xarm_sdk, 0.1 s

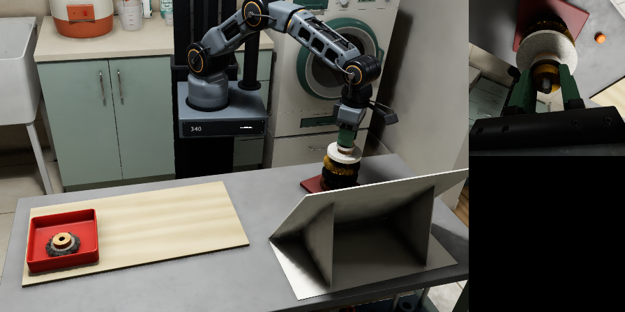R 517 335 188, 0 0 -100, 82 -57 0, 33. Camera 1489 -114 814, -82 12 -57, 12 99 4
arm.set_servo_cartesian([517.2, 335.1, 188.0, 180.0, 0.1, 55.4])
arm.set_gripper_position(296)

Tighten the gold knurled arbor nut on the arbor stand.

arm.set_servo_cartesian([517.5, 335.2, 188.1, 180.0, 0.1, 55.4])
arm.set_gripper_position(413)
